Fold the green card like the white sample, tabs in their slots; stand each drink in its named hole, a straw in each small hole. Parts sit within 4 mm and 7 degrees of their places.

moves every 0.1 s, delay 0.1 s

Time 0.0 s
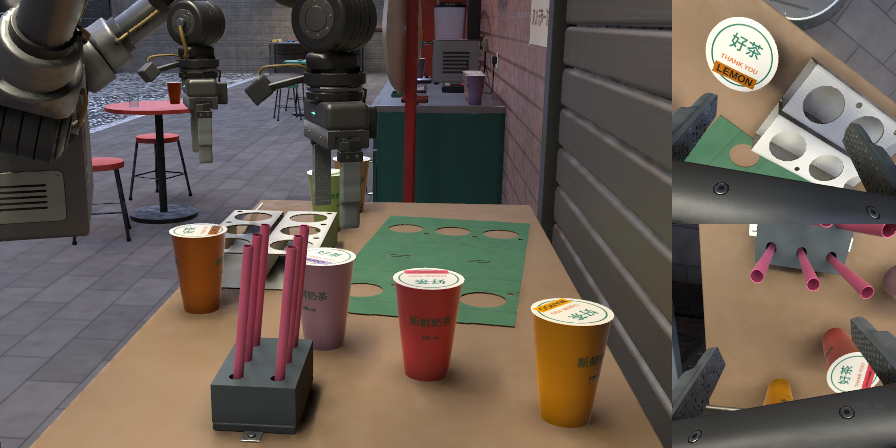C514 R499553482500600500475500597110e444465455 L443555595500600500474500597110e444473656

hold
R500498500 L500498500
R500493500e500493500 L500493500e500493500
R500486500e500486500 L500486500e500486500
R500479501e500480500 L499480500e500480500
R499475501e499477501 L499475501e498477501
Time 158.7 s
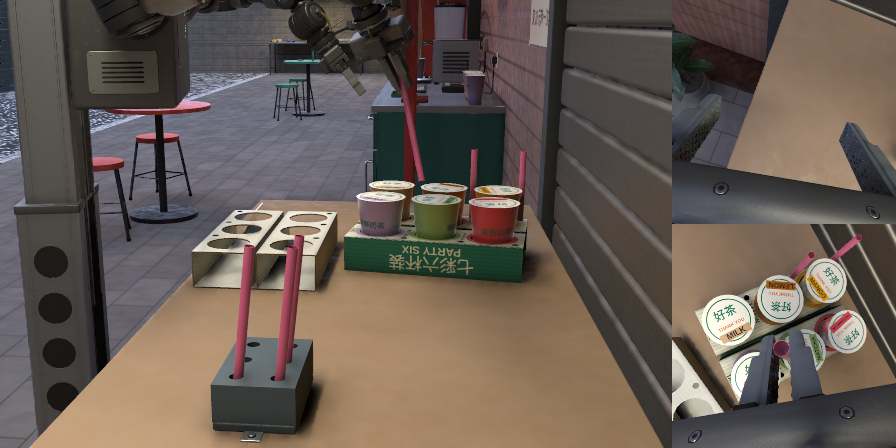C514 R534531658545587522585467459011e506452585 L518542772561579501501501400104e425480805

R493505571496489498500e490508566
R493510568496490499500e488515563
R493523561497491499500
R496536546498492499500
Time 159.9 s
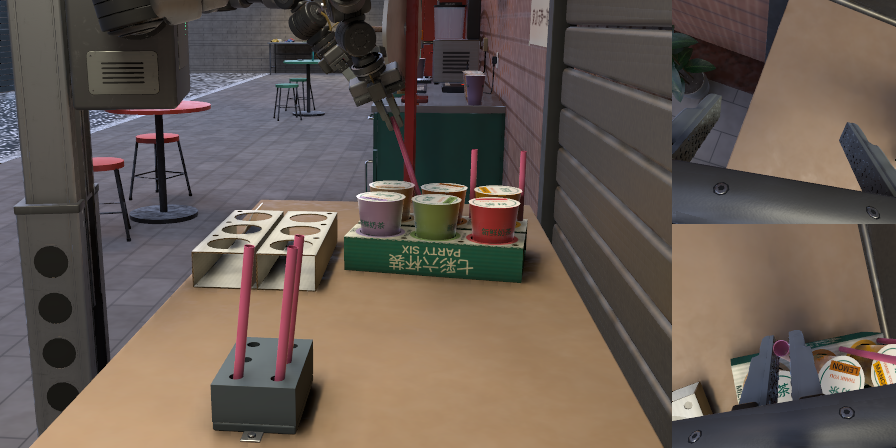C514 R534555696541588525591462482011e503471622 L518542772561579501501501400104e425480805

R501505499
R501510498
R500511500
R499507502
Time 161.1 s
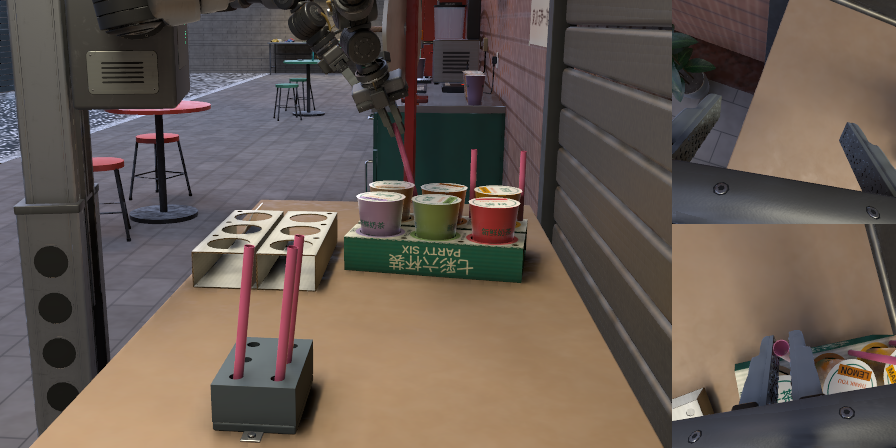C514 R535558694538587531592468479011e507474615 L518542772561579501501500400104e425480805

R518495474516499512500
R518499474516499511500
R518503474515500511500
R516506477513500510500
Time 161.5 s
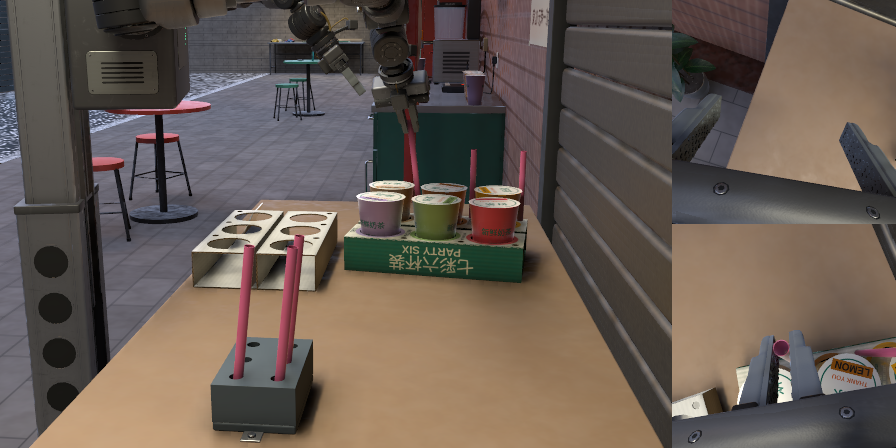C514 R543556683523582553596490474011e513482586 L518542772561579501501500400104e425480805

R511517485509500507500
R504528494
R500531500
R500526501
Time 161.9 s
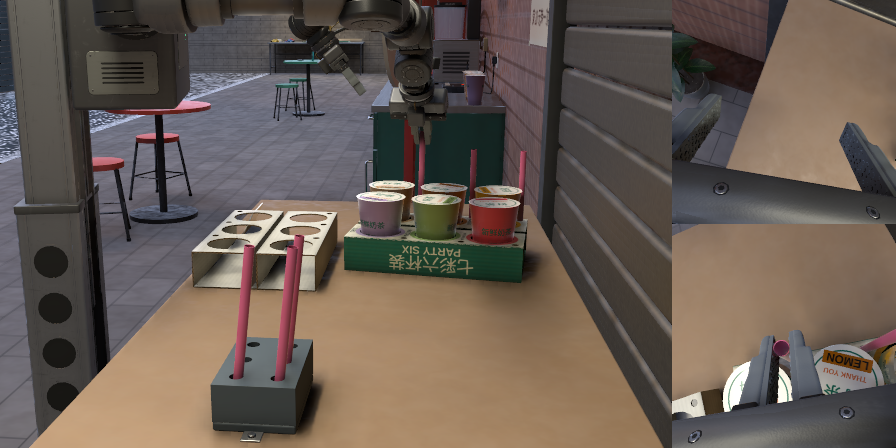C514 R546562678516577561596501473011e513490579 L518542772561579501501501400104e425480805

R500515500
R499506499
hold
hold
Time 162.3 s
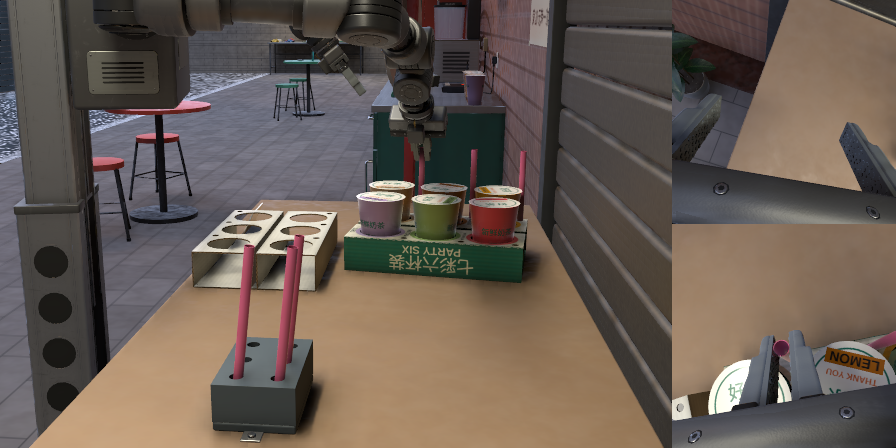C514 R546569678517577561596500473011e513495580 L518542772561579501501501400104e425480805

hold
R500500501500500500515
hold
hold
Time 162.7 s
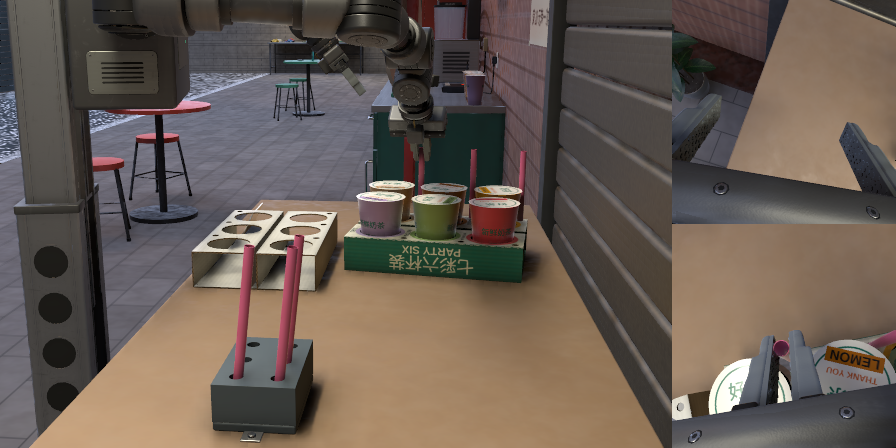C514 R546569678517578561596500473011e513495580 L518542772561579501501500400104e425480805

hold
R500493500
R500481500
R501473489500502500500
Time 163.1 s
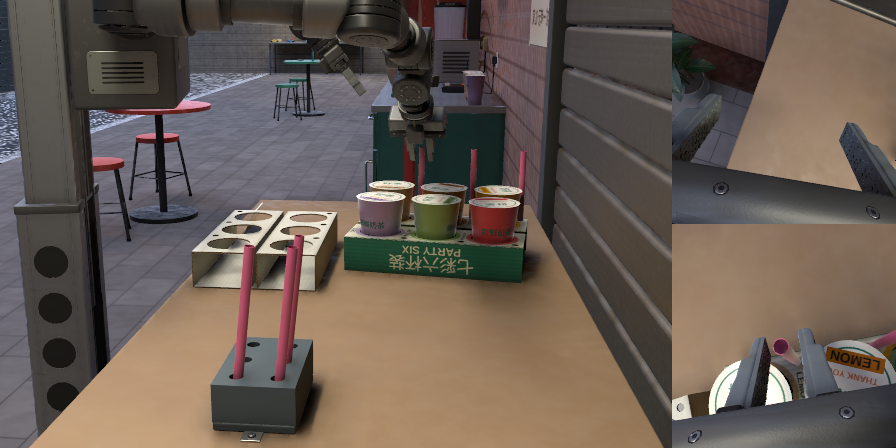C514 R546568678517577561596500473026e513494580 L518542772561579501501501400104e425480805

R501473471499506500500e498477473
R501481451499511501500e495480456
R501489436499514501500
R500496428499515501500
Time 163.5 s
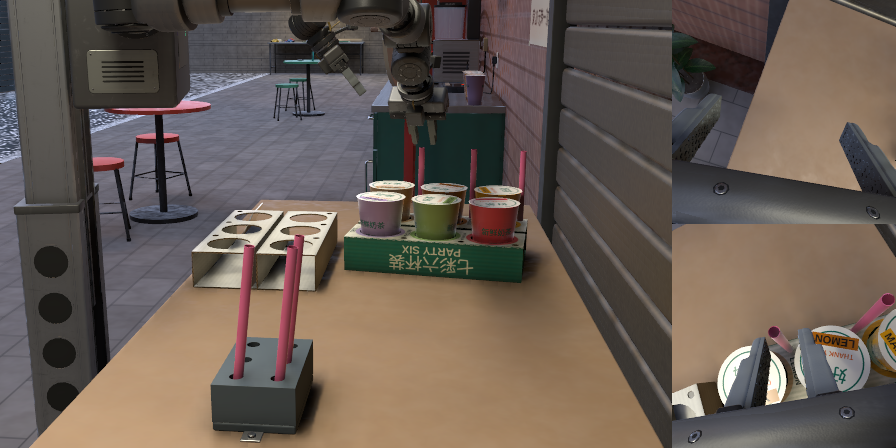C514 R546558665523578558593500463026e511486564 L518542772561579501501500400104e425480805

R500497427499516501500
R497498428499516501500
R495498429499516501500
R493497429499515501500e470494444
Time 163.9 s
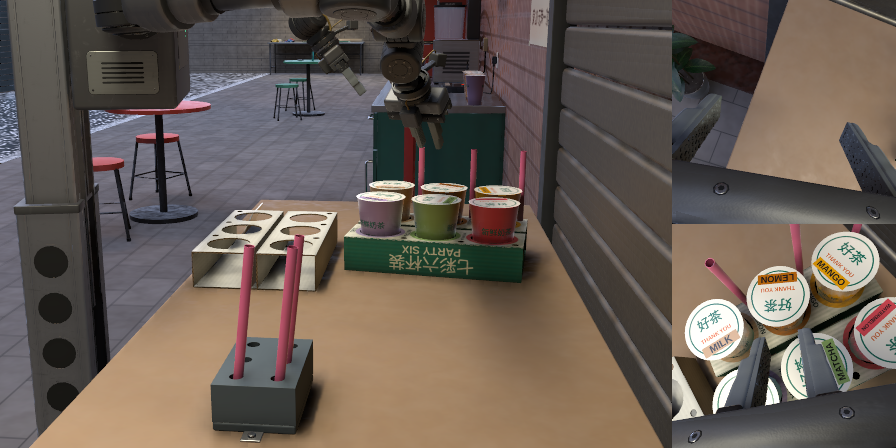C514 R546557639533579552584501446026e506485546 L518542772561579501501500400104e425480805

R491497427499515502500e467493447
R489498427499516502500e462495447
R488498428499516501500e459499450
R486498429499516501500e457500454
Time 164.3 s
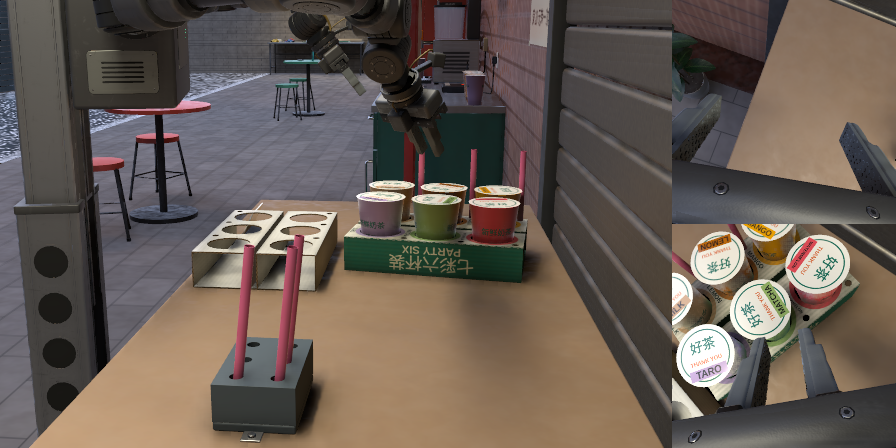C514 R542556610542580543571502429026e492483524 L518542772561579501501500400104e425480805

R484498428499516501500e452500456
R482497429499516502500
R480497430499516501500
R479497430499516501500
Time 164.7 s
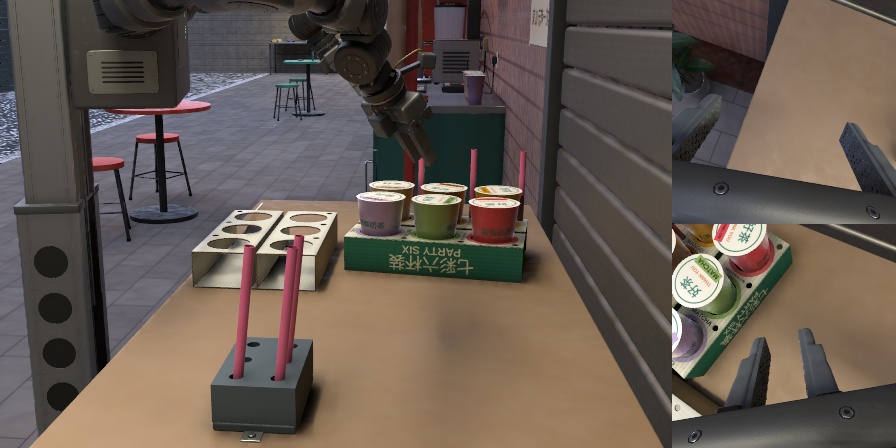C514 R535554578550581531551502414026e467484502 L518542772561579501501500400104e425480805

R477498431499516501500
R476497431499516502500
R474497432499516502500
R472497433499516501500
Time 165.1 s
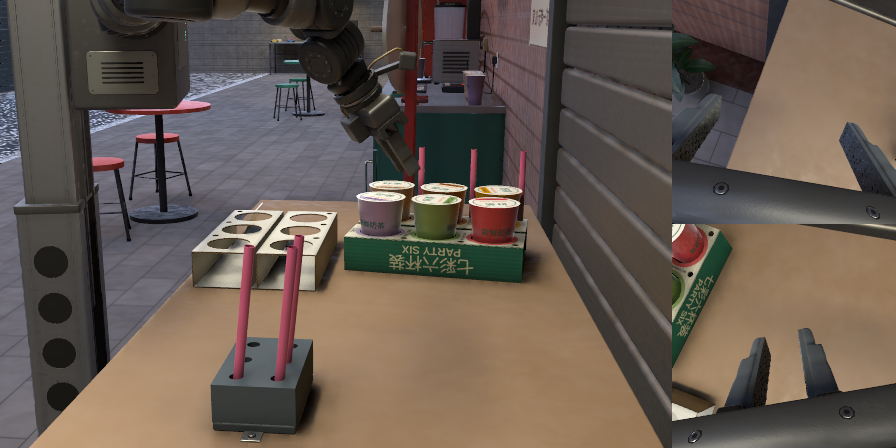C514 R525553551554582519531502405026e443488492 L518542772561579501501500400104e425480805

R469498433498517501500
R468497435498517501500
R466497436499517501500e445517498
R465497437499517501500e447520501
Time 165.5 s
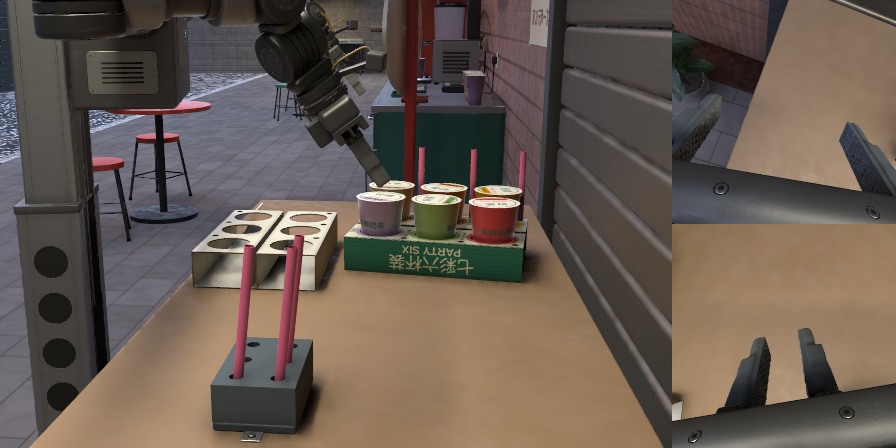C514 R512552524555583505508500400026e419494489 L518542772561579501501500400104e425480805

R464498437499517502500e453519504
R465499438499517502500e457508505
R468501442499516501500e463501506
R473505453498513501500e469498505
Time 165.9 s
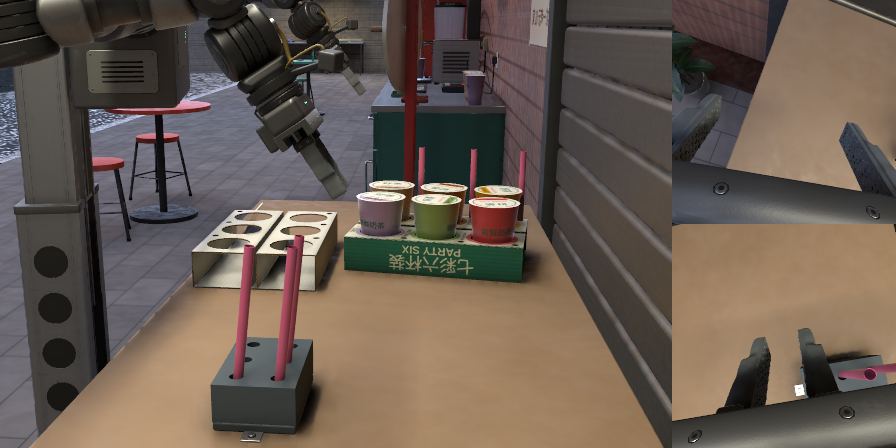C514 R498552499553584492485500401026e401499491 L518542772561579501501501400104e425480805

R482512469499509501500e480501504
R491513484499505501500
R497508493
hold
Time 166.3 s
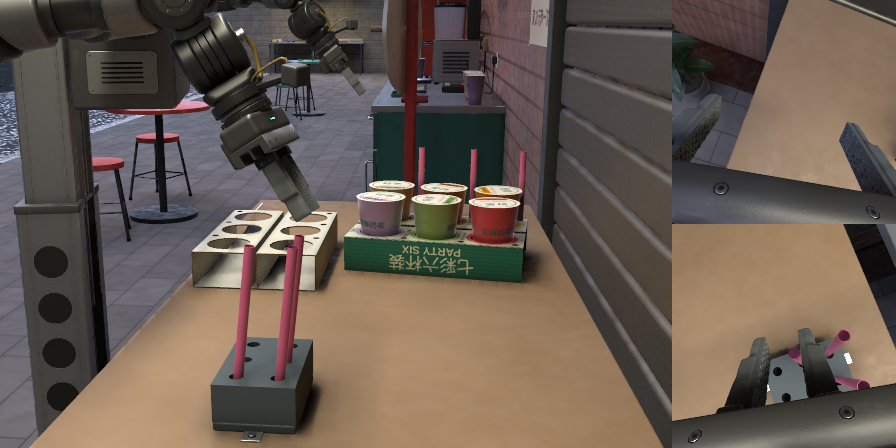C514 R491556488551584485474498404026e395499492 L518542772561579501501501400104e425480805

hold
R500500501
R500501500500500499504
R500507500
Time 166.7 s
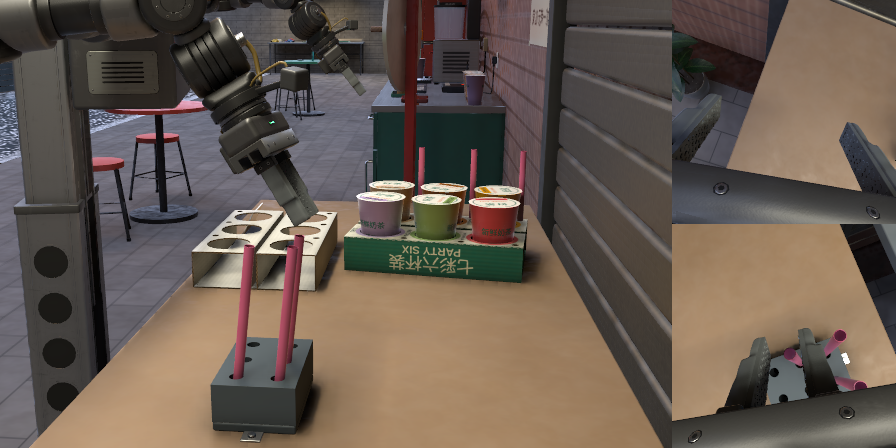C514 R491556488551584484474498404026e395499492 L518542772561579501501501400104e425480805

R499513500
R497518500
R497519500
R498518500e497508502
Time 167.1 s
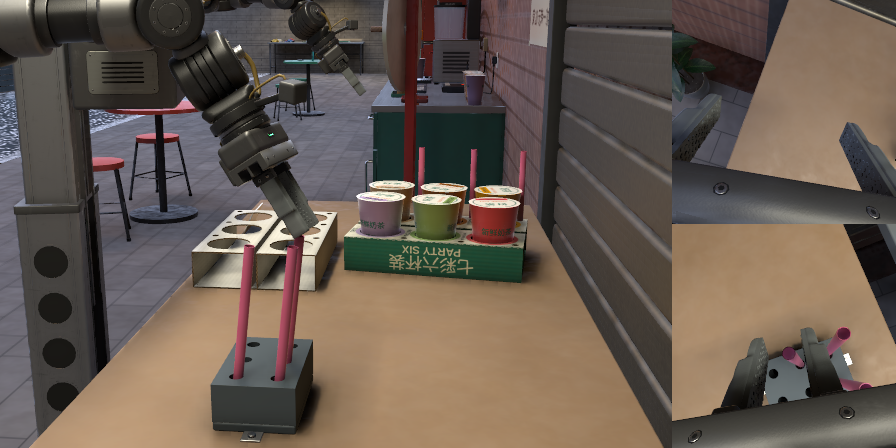C514 R491560488552584484474498404030e394500492 L518542772561579501501501400104e425480805

R499516500
R499509500
hold
R500500501
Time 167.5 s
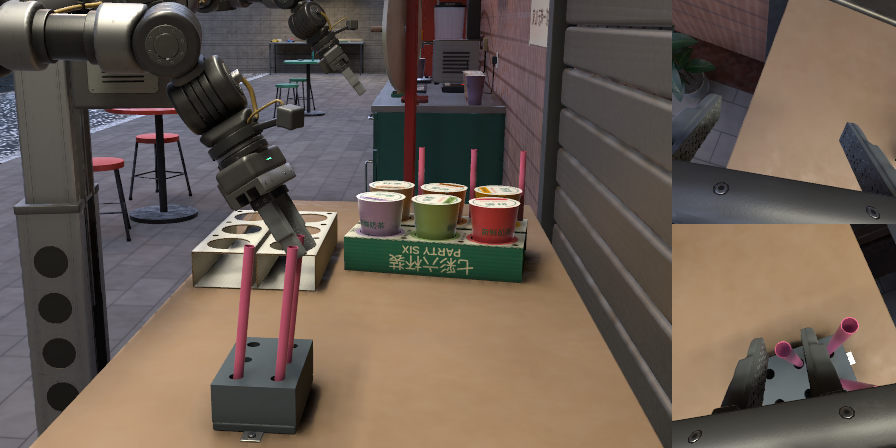C514 R490567487552584484474498404030e393502493 L518542772561579501501501400104e425480805

hold
hold
R500500500500500500480
hold
hold
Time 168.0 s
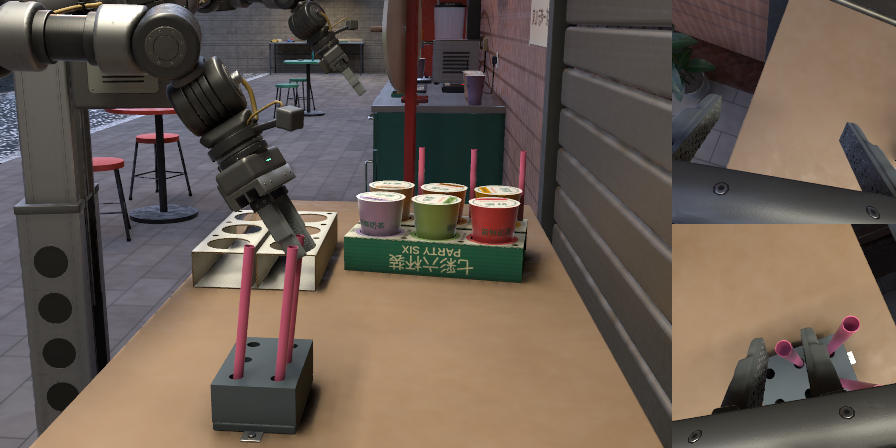C514 R490567488552584484474498404030e393502493 L518542772561579501501501400104e425480805

hold
hold
R500499500500500500497
hold
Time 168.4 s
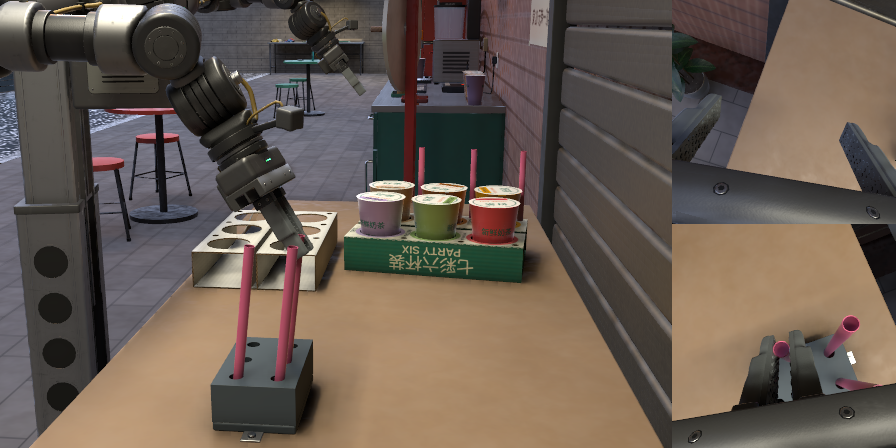C514 R490567488552584484474498404011e393502493 L518542772561579501501501400104e425480805

R500500500
R500496500
R501488500
R502476500
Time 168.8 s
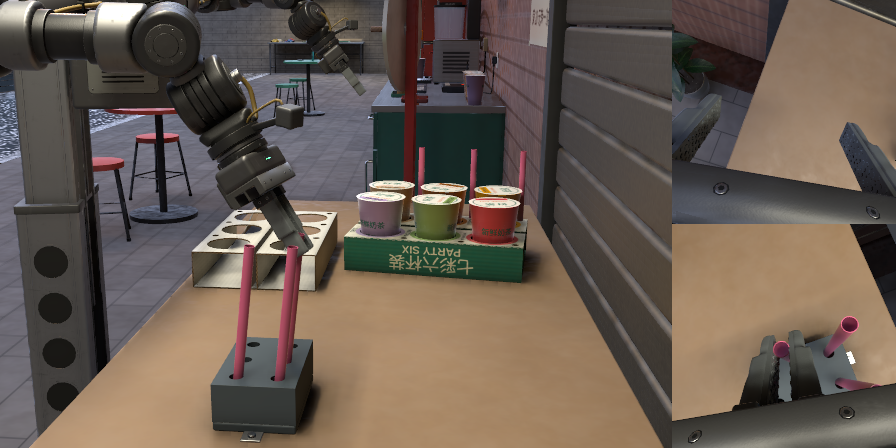C514 R490565488552584484474498404010e393502493 L518542772561579501501501400104e425480805

R503465500
R510462507501499499500e512492496
R523467522503497498500e524494494
R536477538505495496500
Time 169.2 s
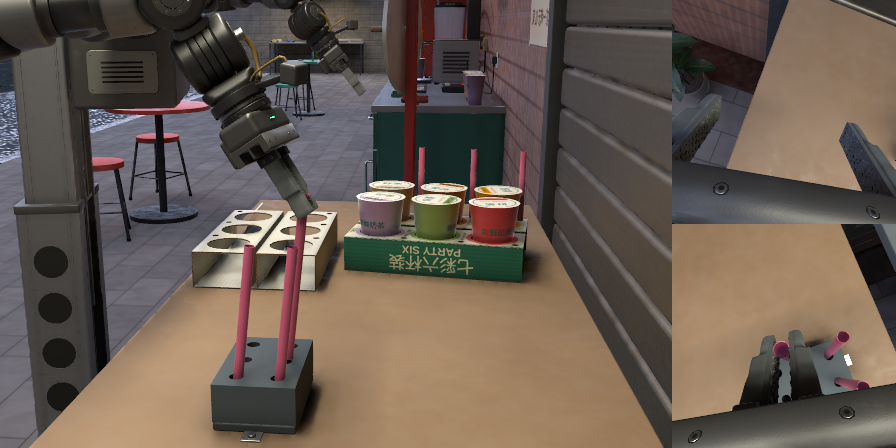C514 R493553489553584486475500403010e395499492 L518542772561579501501501400104e425480805

R544488548507493495500
R547497555508492494500
R548498558508492494500
R548498558508492494500
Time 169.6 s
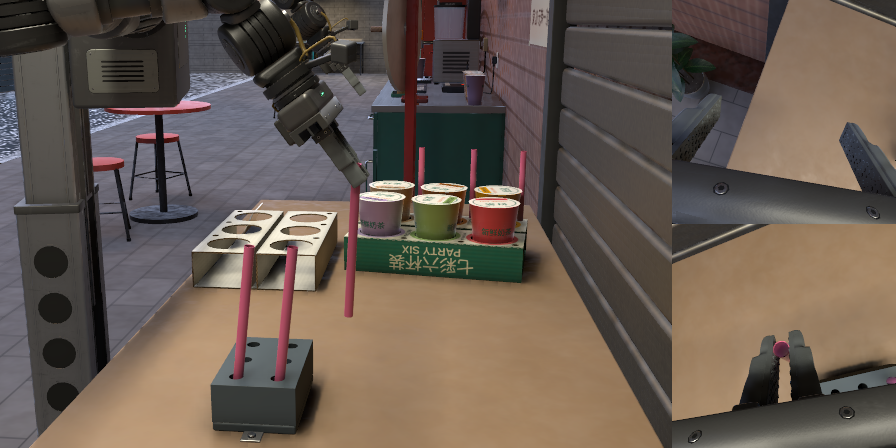C514 R513548512560580500485511402010e414494489 L518542772561579501501501400104e425480805

R548497558508492494500
R548497557508492493500
R548497557508492493500
R548498557508492493500
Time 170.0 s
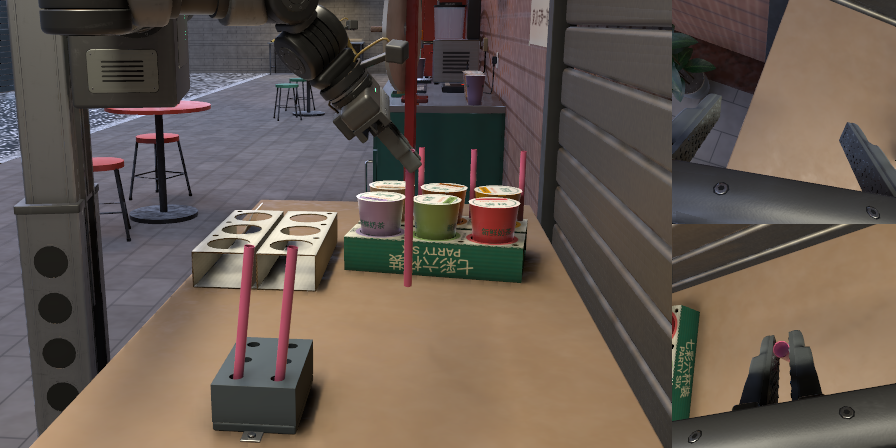C514 R532547535566574515498523403010e435490490 L518542772561579501501501400104e425480805

R548497557508492493500
R547497556508492494500
R547497556508492494500e552497521
R548496557508492493500e552497524
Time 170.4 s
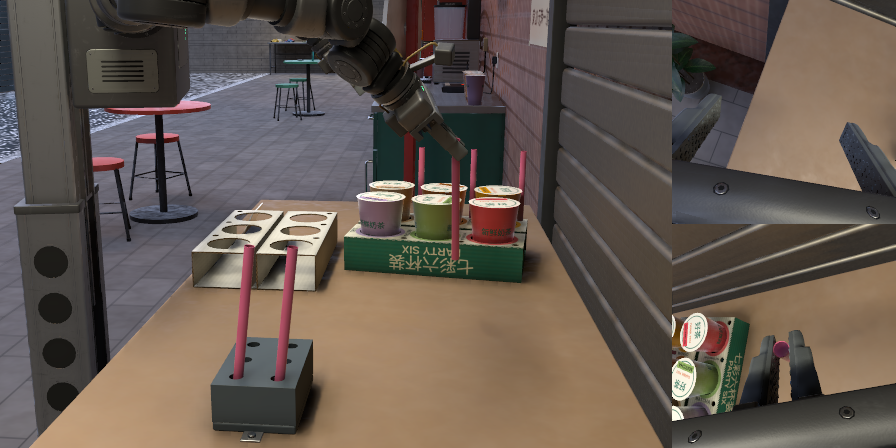C514 R551546557569566531510533406010e456488496 L518542772561579501501501400104e425480805

R548496556508492493500
R548496557508492493500
R546497555508493493500
R539502549506494494500
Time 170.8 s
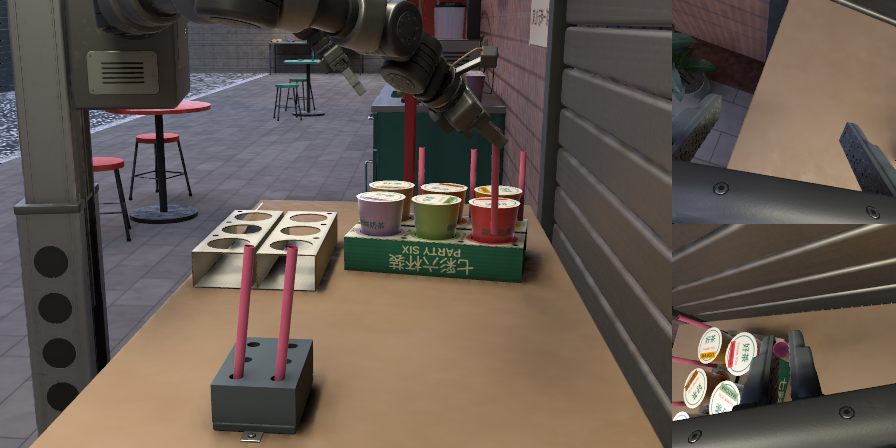C514 R570545580570556545524541412010e476489508 L518542772561579501501501400104e425480805

R527512537504496496500
R516520526
R508523518
R504518511
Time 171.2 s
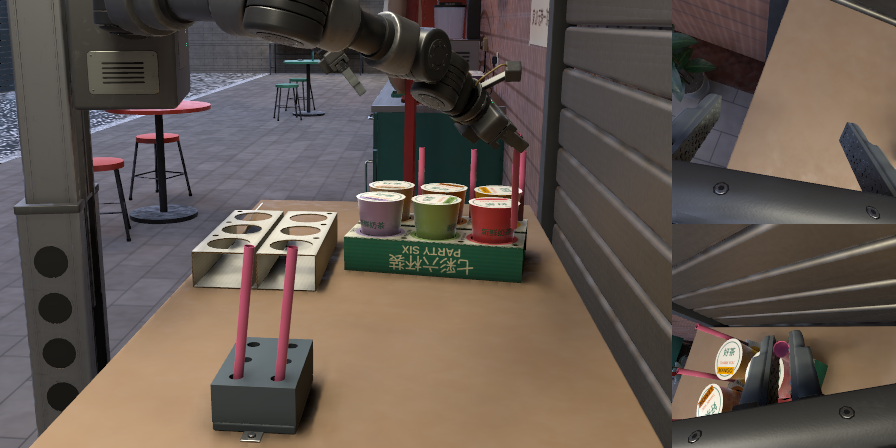C514 R578551593570552549528543414010e486495517 L518542772561579501501501400104e425480805

hold
hold
hold
hold
R500500500
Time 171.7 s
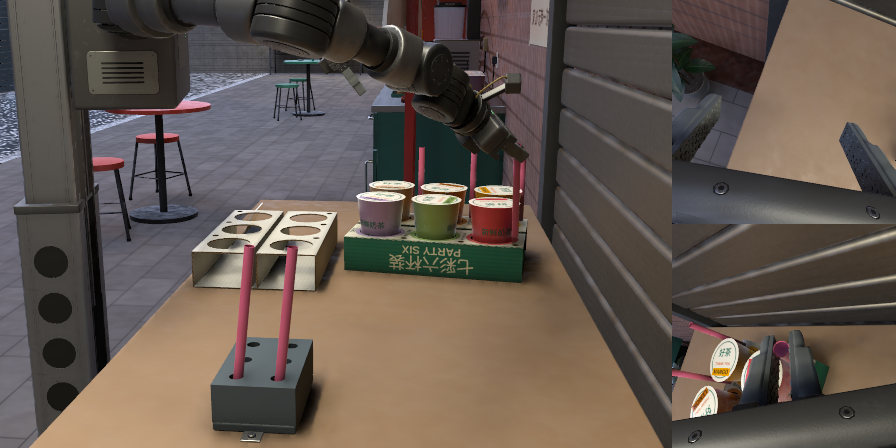C514 R578554594570552549528543414010e487496518 L518542772561579501501501400104e425480805

R500503500
R501508500e502501502
R500510500501499499500
R500508499
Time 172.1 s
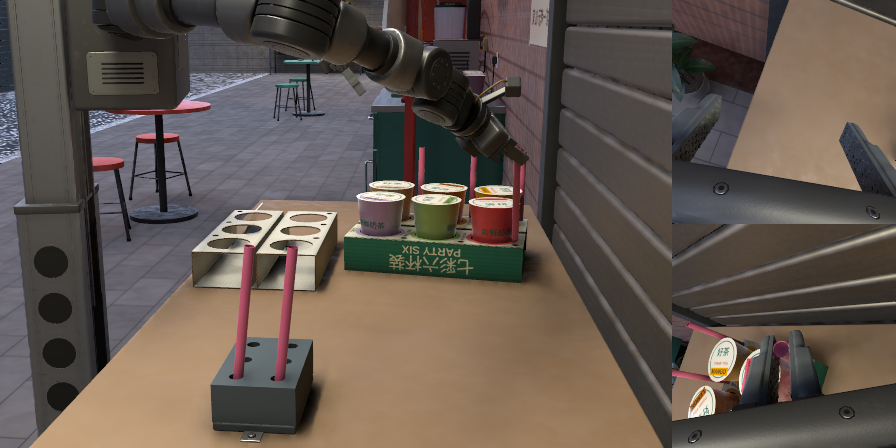C514 R579556594570551550529544415010e488497519 L518542772561579501501501400104e425481805

R499506496500500500500
R499504495
R499503496
R500501500498500500500
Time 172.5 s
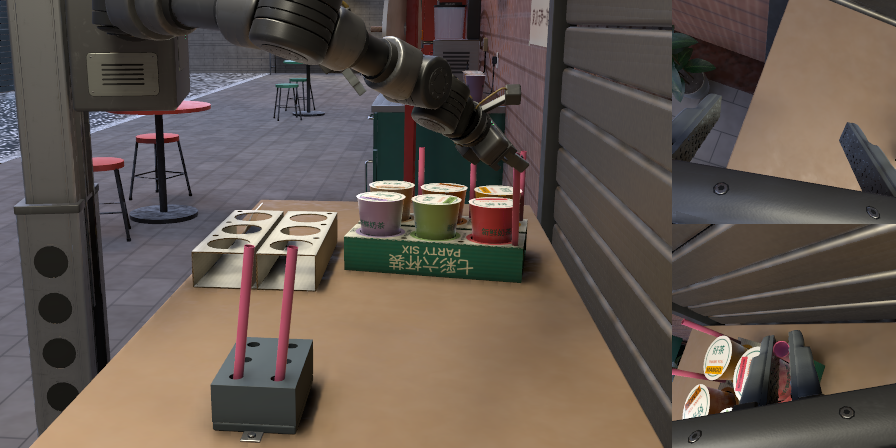C514 R578558592570551550529544415010e487498518 L518542772561579501501501400104e425480805

R502499507494500502500
R504496515490500503500
R506494521486500504500
R507493526483500504500
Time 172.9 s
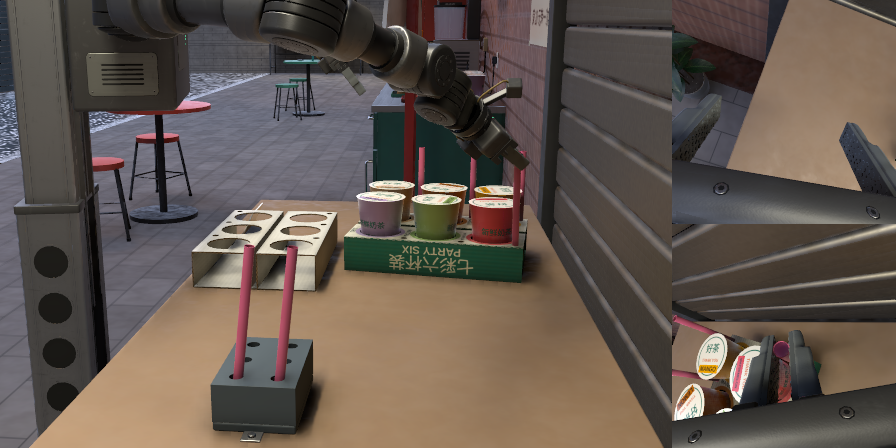C514 R580557597568559543528534410011e492493524 L518542772561579501501501400104e425480805

R507494529481500505500
R508498531481500505500
R508501530481500505500
R508503529482501504500
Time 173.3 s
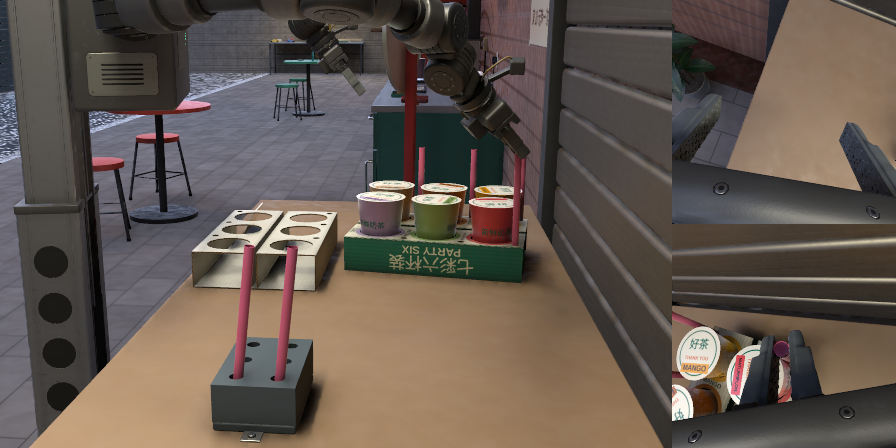C514 R582556608564572529527514405010e501486537 L518542772561579501501501400104e425480805

R506510522487501503500
R503523512493500502500e511506529
R501532502e505516511
R500530499e502516504
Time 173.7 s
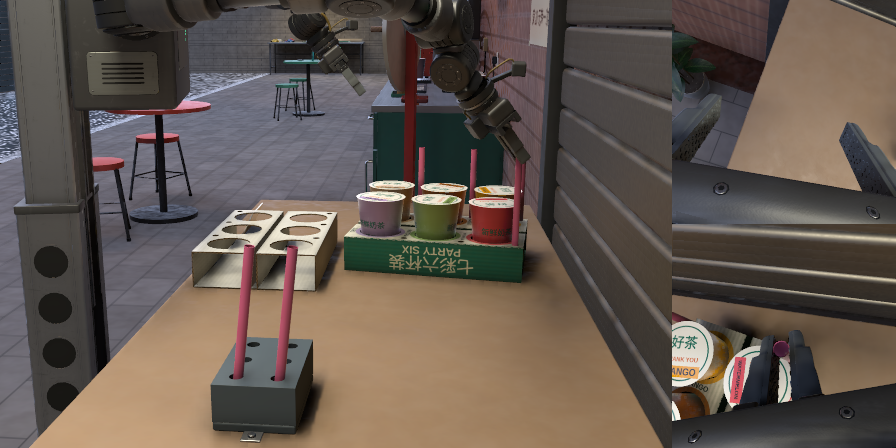C514 R585563615561578516526500403010e509485556 L518542772561579501501500400104e425480805

R499522499
hold
R500501500
hold
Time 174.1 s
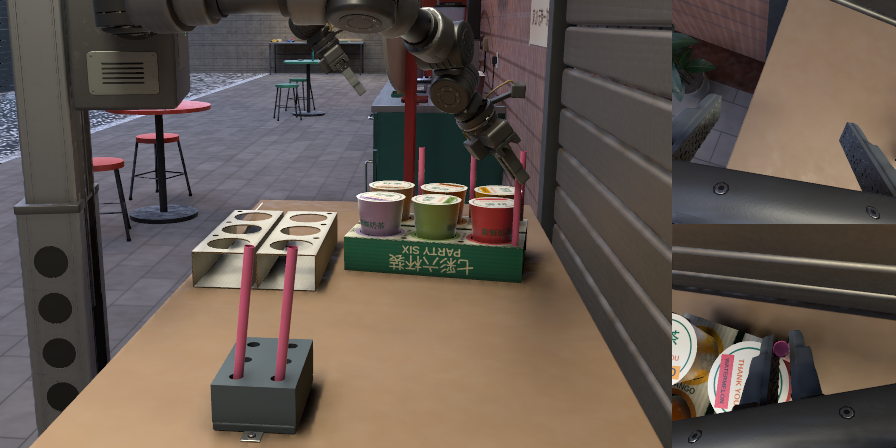C514 R584569615561578517526500403010e510488557 L518542772561579501501501400104e425480805

R500500499
hold
R500500500
R500500500500500500515
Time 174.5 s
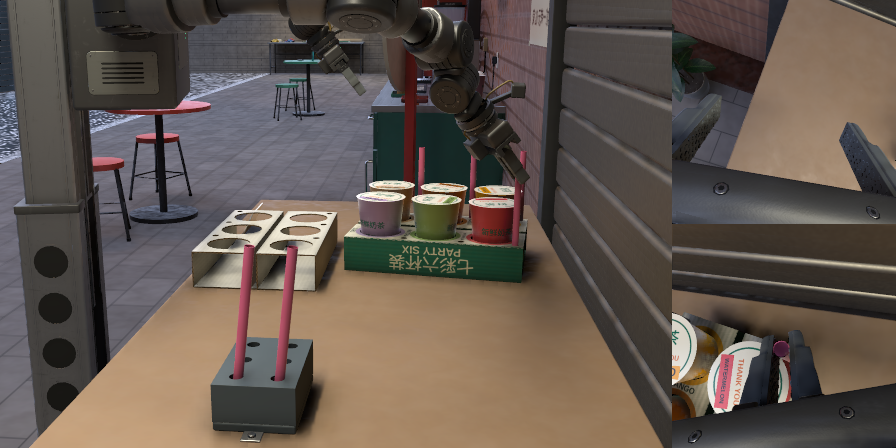C514 R585569615561578517526501403010e510489557 L518542772561579501501501400104e425480805

hold
hold
hold
R500499500
